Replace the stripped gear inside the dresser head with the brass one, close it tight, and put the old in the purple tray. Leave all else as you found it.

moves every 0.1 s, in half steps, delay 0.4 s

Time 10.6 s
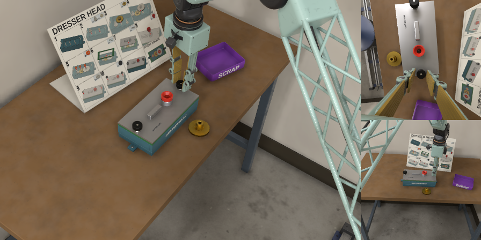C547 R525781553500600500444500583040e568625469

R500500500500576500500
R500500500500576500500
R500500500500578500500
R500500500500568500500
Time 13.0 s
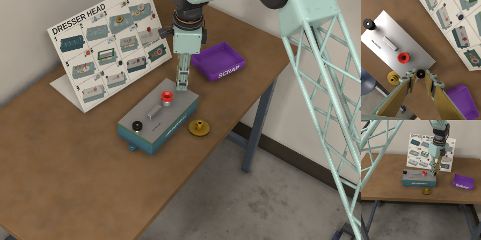C547 R525781553500600500481500598029e568625469

R502498499502422499500
R500498497500422500500
R500498497500424500500
R503498498500424500500
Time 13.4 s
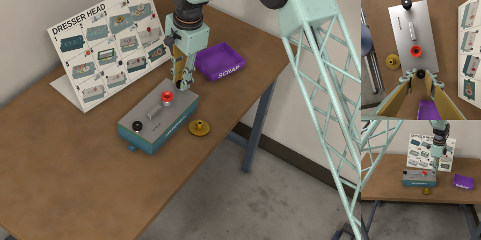C547 R524781553500600500429500570029e568626469

R503498498500422500500
R503498498500422500500
R502498496500422500500
R503498498500424500500
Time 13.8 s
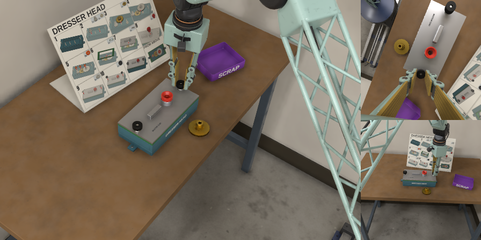C547 R524781553500600500402500518028e568625469

R503498498500424500500
R503498498500422500500
R503498498502422499500
R503498498502424499500
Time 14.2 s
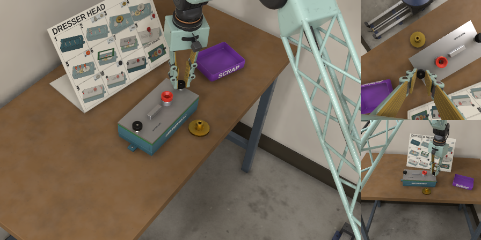C547 R524781553499600500409499458028e568625469

R503498498500424497500
R504498499500422497500
R504498499500422497500
R504498499502424499500
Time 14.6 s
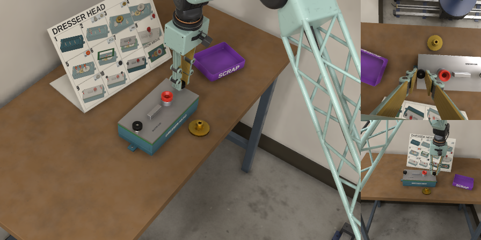C547 R524781553499600500449500414028e568625469

R504498499502424499500
R504498499502422499500
R504498499502422499500
R504498499502422499500
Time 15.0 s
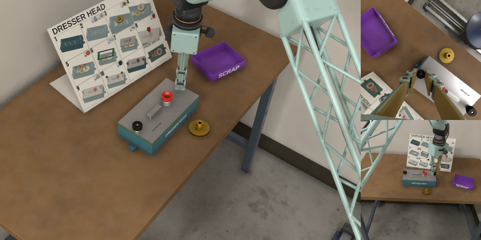C547 R524781553499600500507500400028e568625469

R504498499502424499500
R506498501502424499500
R506498501502424499500
R504498502502422499500
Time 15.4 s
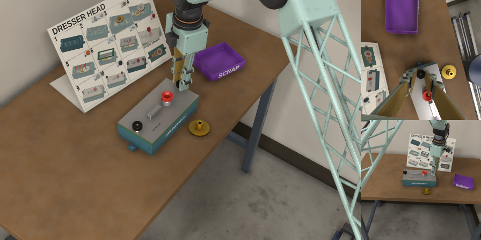C547 R524781553499600500562500422028e568625469

R503498500502422499500
R503498500502426499511
R504498502502450499500
hold
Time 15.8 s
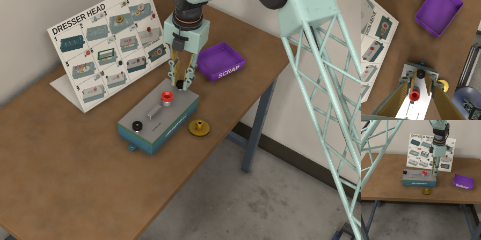C547 R524781553500600500596500471028e567626469

R502500499500498500500
R499502498500502500500
R500500500500528500500
R500500500500560500500
